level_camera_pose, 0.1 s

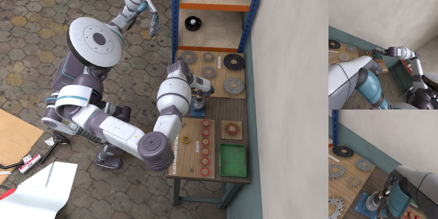R 155 1396 844, -1 100 -1, 99 1 -12, 15, tips 24 33 133, 25 84 135, 9 53 94. L -149 1190 1127, -52 31 -80, -86 -20 48, 119, tips 21 14 152, 30 -130 154, 6 -130 154. Base. Camera 2341, -2 88 48, 100 2 0
R539849461499600499599501488015t500500500i500500500m500500500 L463798532448531420414480548119t500500500i500500500m500500500 B500500500

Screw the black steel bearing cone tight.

R539849461500600500596500529016m500502504 L463798532448532420414480548119
